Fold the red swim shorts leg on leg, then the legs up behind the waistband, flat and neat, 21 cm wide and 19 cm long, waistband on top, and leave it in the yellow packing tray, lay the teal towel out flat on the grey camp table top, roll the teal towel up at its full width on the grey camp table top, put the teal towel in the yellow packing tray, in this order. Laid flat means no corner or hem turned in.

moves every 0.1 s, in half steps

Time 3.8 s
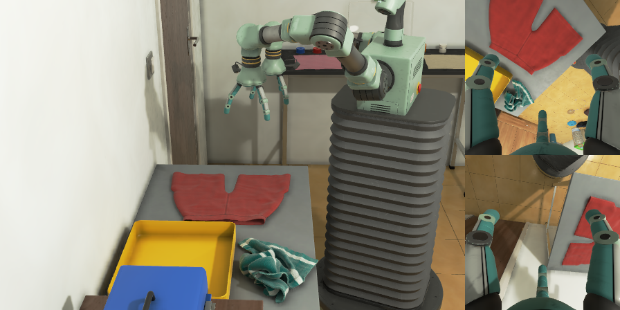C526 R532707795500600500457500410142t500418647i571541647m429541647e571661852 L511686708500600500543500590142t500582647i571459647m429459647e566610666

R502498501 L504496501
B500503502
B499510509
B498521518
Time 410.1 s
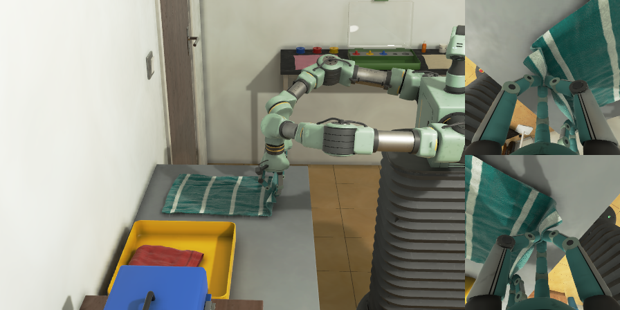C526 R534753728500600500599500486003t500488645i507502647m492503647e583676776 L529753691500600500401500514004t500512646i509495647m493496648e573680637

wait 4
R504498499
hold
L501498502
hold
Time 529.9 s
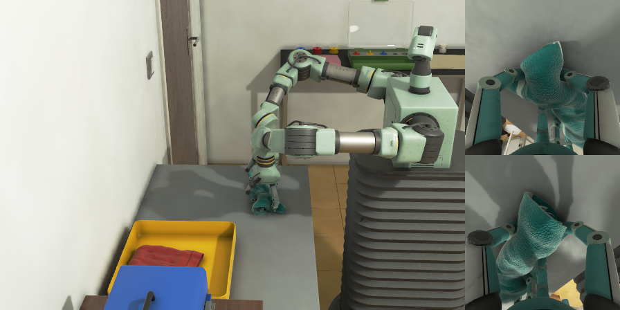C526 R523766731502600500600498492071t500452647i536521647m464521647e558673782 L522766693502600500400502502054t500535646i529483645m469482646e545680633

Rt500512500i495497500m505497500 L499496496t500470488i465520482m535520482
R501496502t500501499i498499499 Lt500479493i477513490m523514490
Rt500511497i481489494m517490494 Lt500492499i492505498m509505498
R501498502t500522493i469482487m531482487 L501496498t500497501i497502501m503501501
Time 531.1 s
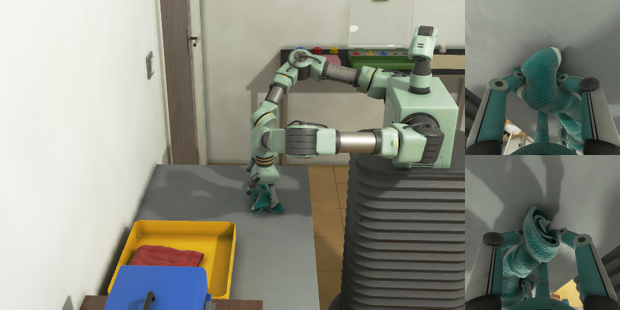C526 R522765732502600500600498493028t500472646i515509644m483510645e558673782 L521765692502600500400502502034t500525646i521487646m478487646e545679632

Rt500500501i502500501m500500501 Lt500499500m500500501
Ri502501501 Li501500500
hold
Ri501500501m500499500 Lt500499500
hold
Lm500501499
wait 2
R502494499499500502500 L501494498501500502500
R500488500500500506500 L499488498502500506500
R499480502501498510500 L498480499501502510500
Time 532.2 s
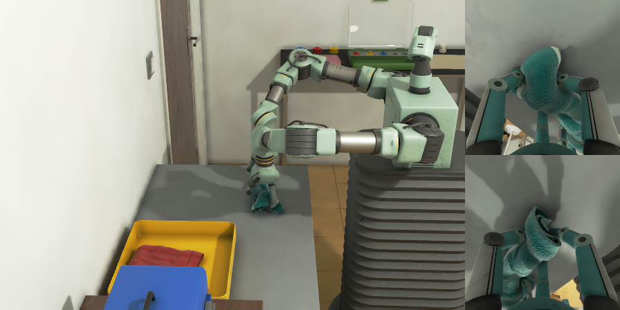C526 R522765732501600500600499493031t500471647i518511646m482511646e558672783 L521765692501600500400501502037t500526647i522486646m476486646e546679631

R496474501501498512500m500499500 L496474499501502512500
R494470502500498515500e507474502 L494470500500502515500
R492470502501498518500 L489470499501502518500
R488472503502498522500 L485472500500502523500
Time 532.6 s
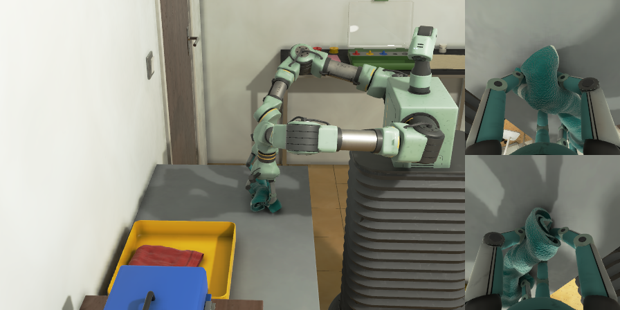C526 R520760733492600500600508494031t500471647i518511646m481511646e560667784 L519760692492600501400492503037t500526647i522486646m476487646e546675630

R486476504501498527500 L484476500501502527500e505476496
R484478502502500529500 L482478501502502529500
R482480503502500531500 L479480499502502531500
R478482502502500531500 L477482500502502531500
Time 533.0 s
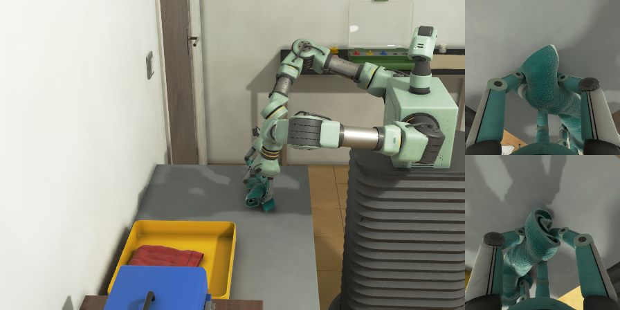C526 R517757733476597502597524495032t500471647i518511646m481511646e561663785 L515757692476597502403476504037t500526647i522486646m476487646e547671629

R476484502502500531500 L473484499502502531500
R476486502500500529500 L473486501502500529500
R478488502501500527500 L473490501501500527500
R482492503501500520500 L480492501499500521500
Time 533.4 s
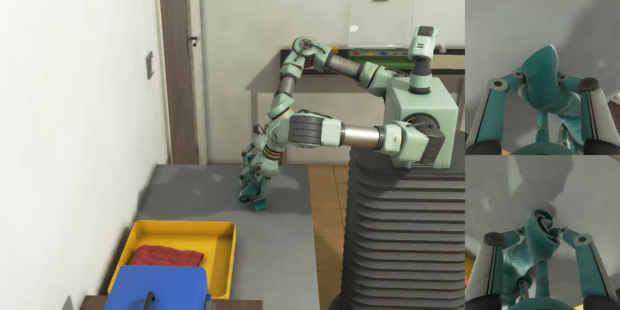C526 R512754734459591502591541495032t500471647i518511646m481511646e562662786 L510754692459591503409459505037t500526647i522486646m476487646e548669629

R486496502500500516500 L484494500500502516500
hold
R498498501
hold
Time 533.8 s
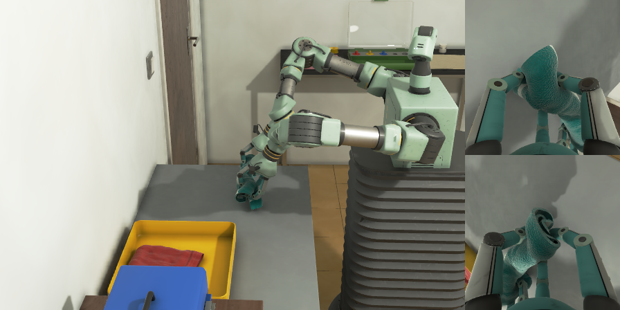C526 R510754734453588502588547495032t500472647i518511646m481511646e562663786 L507754692453588503412453505037t500526647i522486646m476486646e548669629

R502496499
hold
R500496500 L500498500
R490496501501500502500 L490498501499498502500
R476496502502500506500 L476496502499500504500
R457498503502500508500 L457496503500500508500
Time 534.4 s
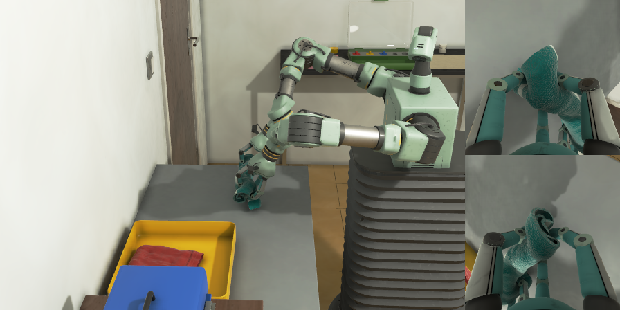C526 R508754734452588502588548495031t500472647i518511646m481511646e561663785 L505754693452588503412452505037t500526647i522486646m476486646e547670630

R441496506501500512500 L441496504501500512500
R433496504500500515500e487522483 L433496504502500514500
R429494505500500516500e487522481 L429496505500500516500
R433494506501500518500e487524483 L433494506501500518500
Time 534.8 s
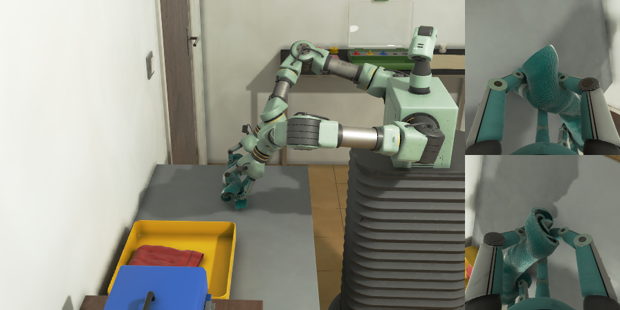C526 R498754735447585503584553495031t500472647i518511646m481511646e560666783 L495754693447585503415447505037t500526647i522486646m476486646e547673632

R439494506501500518500e488526485 L439496504501500518500
R447498504501500518500 L447496502501500518500
R454496504500500516500 L453496502500500516500
R459496503502500516500 L459496503500500516500e495518518
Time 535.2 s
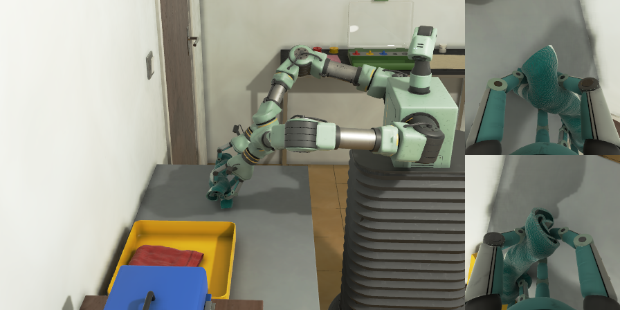C526 R485753735437578503578563496031t500472647i518511646m481511646e558669781 L483753694437578504422437505037t500526647i522486646m476486646e546676634

R466496503503500518500 L466496503500500516500e496516516
R471498502501500518500 L471498502501500518500e496514516
R478498502501502518500 L478498502501500518500e496520509
R482498503500502516500 L482498501501500518500e497520505
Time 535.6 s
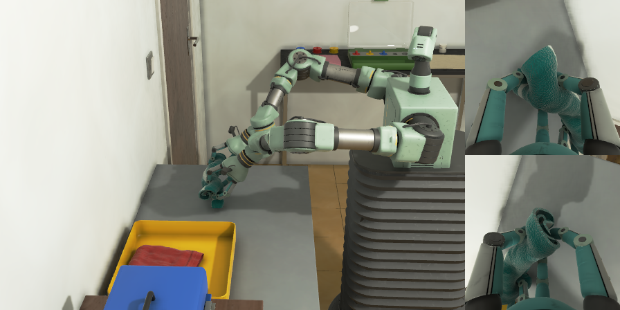C526 R479753736430571504571570496031t500472647i518511646m481511646e557672781 L477753695430571504429430504037t500526647i522486646m476486646e545677636

R488498501500500516500 L488498501501498518500
R492498502501500518500 L492498500502498516500
R498500501501500518500 L498500501502500516500
R506510500 L506510500501500512500
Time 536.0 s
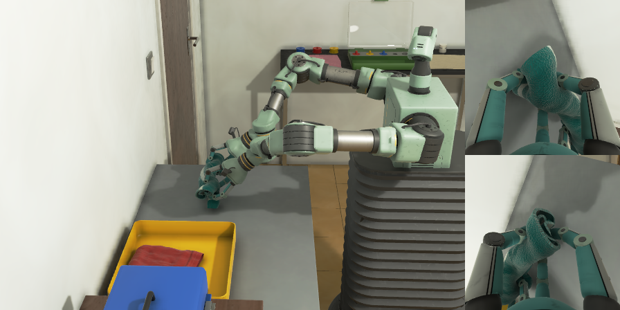C526 R477753736424564505564577496031t500472647i518511646m481511646e557675781 L475753695424565504435424503037t500526647i522486646m476486646e545680636

R514522498500500508500e494520493 L514520498500500508500e500516506
R524530498e494504477 L524530498e496502518
R532534495500500500500e490482457 L531532498500500500500e499490527
R537528498501500496500e494484469 L538530496499500496500e500488523
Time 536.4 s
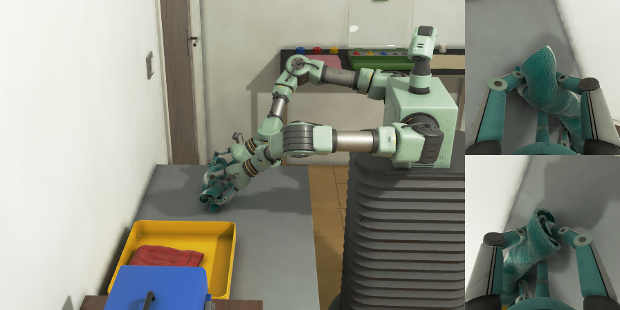C526 R480758736421561505561579496031t500472647i518511646m481511646e556676778 L477758695421561504439421503037t500526647i522486646m476486646e544681639

R543524497501500489500e498500494 L543524497500500492500
R545520498501500487500e503516520 L545520496499500488500
R545516498498500486500e502524524 L543516497498500486500
R539512498497500482500e503512520 L538510496499500482500
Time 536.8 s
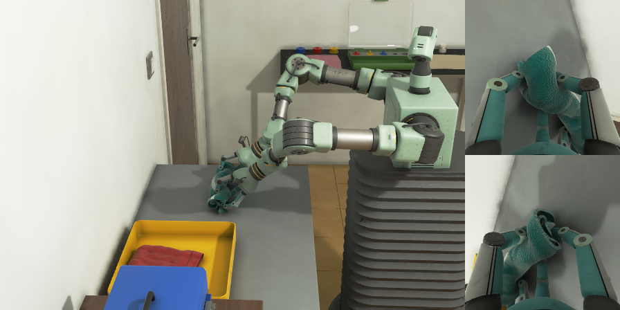C526 R487763735425566505566575497031t500472647i518511646m481511646e556676779 L485763694425566504434425504037t500525647i522486646m476486646e545679640

R531504498498500478500e503498512 L532504497498500478500
R524500498499500473500e503498510 L526500497499500473500
R520498499500500471500e505496511 L520500499498500469500
R518498499499500467500e501500504 L516500498499500467500
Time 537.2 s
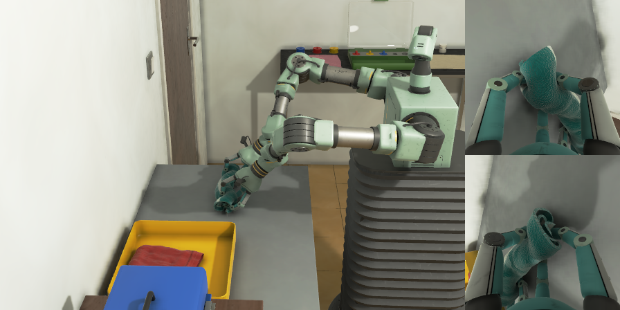C526 R492764735434575504575566496031t500472647i518511646m481511646e557675781 L489764694434575503425434504036t500525647i522487646m476487646e545676638

R515498500497500468500e499498498 L515498500499500467500
R510496499497500468500e499500498 L512496499499500467500i500500501
R508498500497500468500e498512499 L510498499497500468500
R508498498497500468500 L506498500497500468500
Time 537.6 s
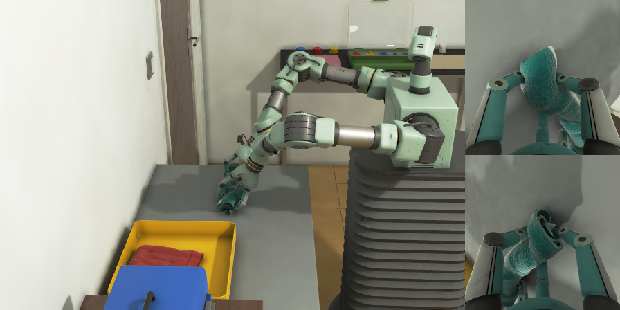C526 R494764735452587504587548495031t500472647i518511646m481511646e557675782 L492764693452588502413452505036t500525646i522488646m476487646e545674638

R506498500497500468500 L506498500498500469500
R506496498498500469500 L506498498500500469500
R504496499499500473500 L504498499501500473500
R503496497498500478500 L504498499500500477500
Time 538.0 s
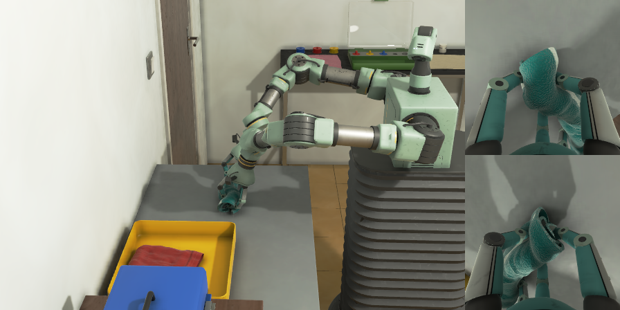C526 R495764735469595502595531494031t500472647i518511646m481511646e556676780 L493765694469595501405469505036t500525646i522488647m476487646e545675640

R502498499500500484500 L502498499500500484500
hold
hold
hold
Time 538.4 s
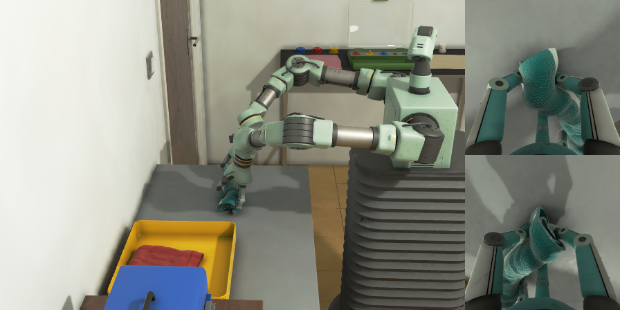C526 R495765735476597502597524494031t500472647i518511646m481511646e556677778 L493765694476597501403476506036t500525646i523488647m476487646e545676641

R504498499
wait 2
Rt500498500i502501500m498501500 Lt500502500i502498500m499499500
R504498499498500499500t500487501i514508502m487508502 L504498501499500498500t500514501i512492501m489493501
R504496499497500497500t500476501i526515501m475515501 Lt500527501i523486501m479487501
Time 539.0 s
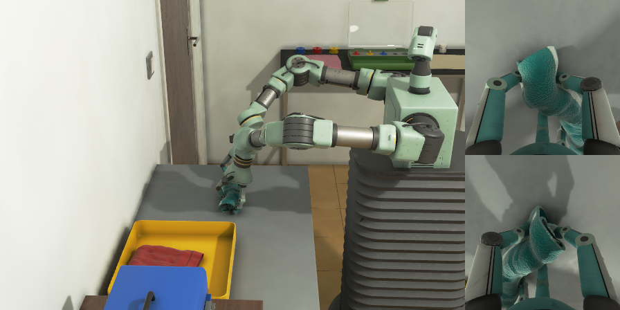C526 R496765735476597501597524494045t500465647i524514648m475515648e556677778 L493765694476597501403476505049t500533647i527485647m471483647e545676641

R504496501498500494500t500475500i528516500m473516500 L504498501501500496500t500528500i524485500m477486500
R504496501 L504498501500500494500i522487498
R506498498500500494500t500492499 L504498499500500494500i517489498
Rm496502499 L506498498500500494500i513492498
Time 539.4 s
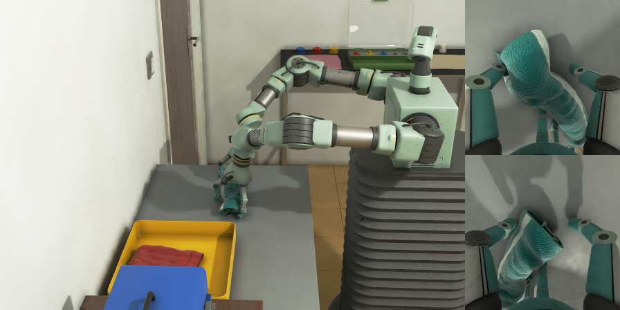C526 R496765735480598501598520494095t500444647i548528647m452528647e556677778 L493765694480598501402480505097t500556647i551471646m452472647e545677642

R504496499498500494500 L504498499500500494500i509494499
R506496498498500494500 L504498501500500494500m499500500
R506496498500500494500 L504498501500500494500i502498500
R506498498500500494500 Li499499500
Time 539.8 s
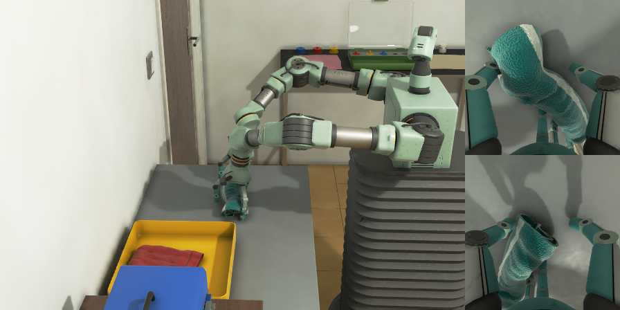C526 R496765735483599501598517494097t500443647i548528647m451528647e555678777 L494765694484599501401484505103t500556647i556468645m451471647e545678643

R504498499500500494500 L504496501498500494500i498500500
R504496499498500494500 L504496501498500494500i496501501
R504496499500500494500 L504496501500500494500i496502501
R506496498 L506496500501500496500i495503501
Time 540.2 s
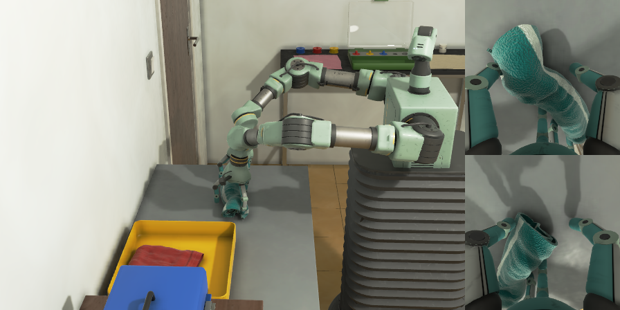C526 R497764734487599500599513494097t500443647i549528647m451528647e555678776 L494765694487599500401487506100t500557647i553469646m451472647e544678644

R506496498501498496500 L504496499500500494500i495503501
R506496498498500494500 L504496499500500494500
R504494499498500494500 L504496501500500494500i496502500
R506494498498500494500 L506494500500500494500i499501500
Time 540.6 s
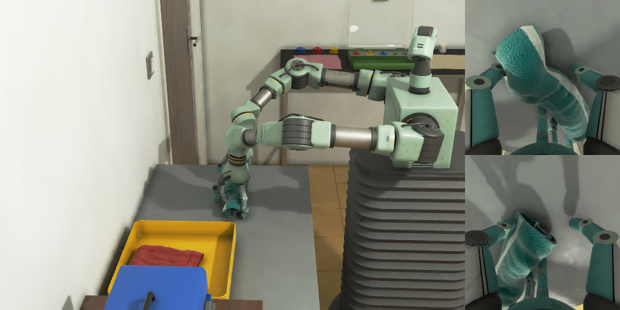C526 R497764734490600500599510494097t500443647i549528647m451528647e555679775 L495764694491600501401491506097t500557647i549471647m451472647e544679645

R506492498500500494500 L506492500498500494500
R506488498500500494500 L506488500498500494500
R506484498500500494500 L504484501499500496500
R504478499500500494500 L504478499501500496500
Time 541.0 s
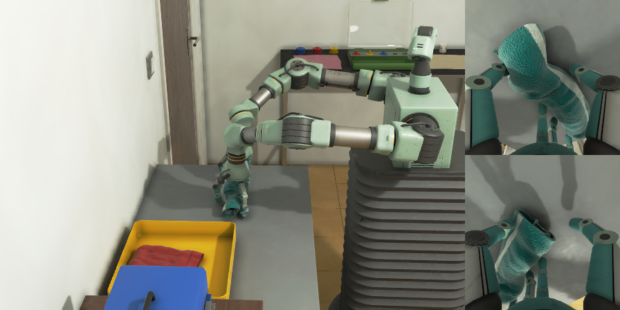C526 R498763734494600500600506494097t500443647i549528647m451528647e555678774 L495763694495600500400495506097t500557647i549472647m451472647e544679646

R504474501 L504474499501500496500
R504468499499500496500 L504468499
R504464501 L502464499
R504458501 L502458501
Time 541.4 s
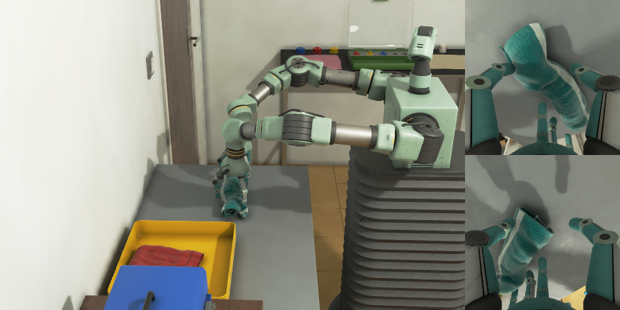C526 R498757734497600500600503494097t500443647i549528647m451528647e555676774 L495758694496600500400496506097t500557647i549472647m451472647e545676646

R504454501 L504454499
R502454499 L504454499
R502456499 L504456499
R502462499 L504462499
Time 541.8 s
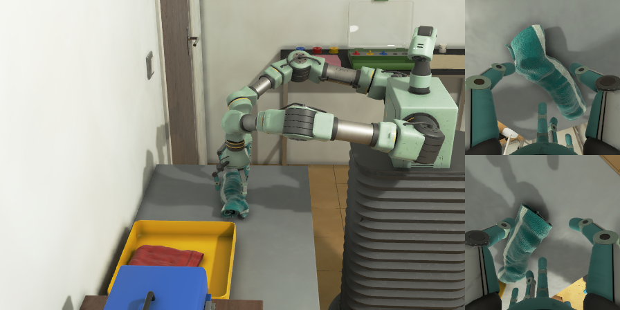C526 R498750734496600500600503494097t500443647i549528647m451528647e556671774 L495750694496600500400496506097t500557647i549472647m451472647e546671645

R504466499 L502466499
R504474501 L502472499
R504480501 L502480499
R502486501 L502486501
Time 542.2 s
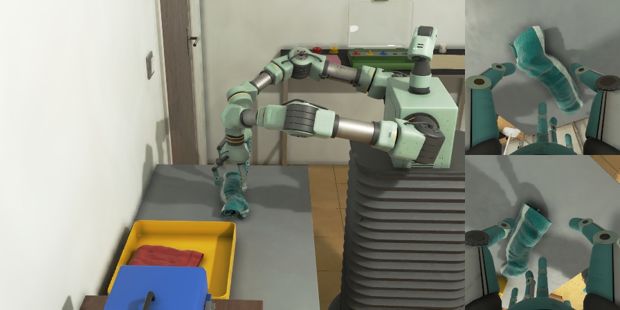C526 R498746734497600500600503494097t500443647i549528647m451528647e556669774 L495746694496600500400496506097t500557647i549472647m451472647e546669645

hold
L504496499
R504498499
hold
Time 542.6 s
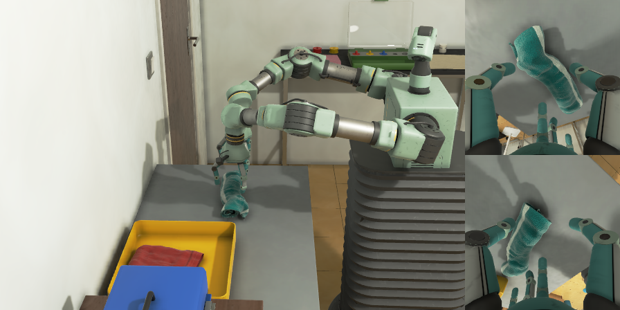C526 R498745734497600500600503494097t500443647i549528647m451528647e557668774 L495746694496600500400496506097t500557647i549472647m451472647e546668645

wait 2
Lt500490500i507496501m509505500
hold
Li507496501
Li507496500m503502500
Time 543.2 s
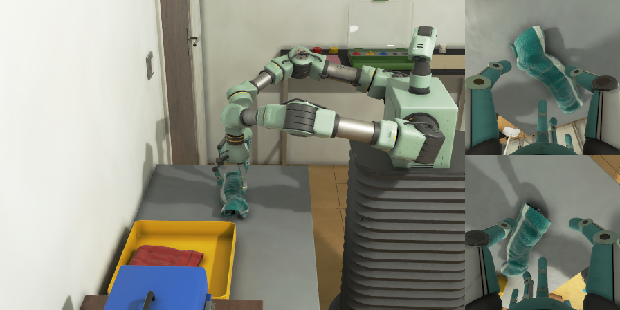C526 R498746734497600500600503494097t500443647i549528647m451528647e557668774 L495746694496600500400496506090t500548647i556468648m458476647e546668645

Li507496500
Li507496500
Li506496500
Li506496499
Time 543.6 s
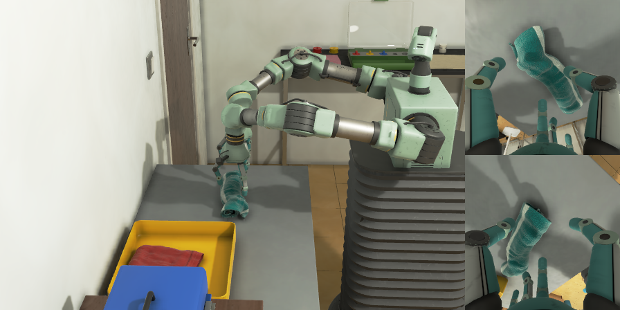C526 R498746734497600500600503494097t500443647i549528647m451528647e557668774 L495746694496600500400496506096t500547647i564463648m459476647e546668645

Li507496499
Li507496498
hold
hold
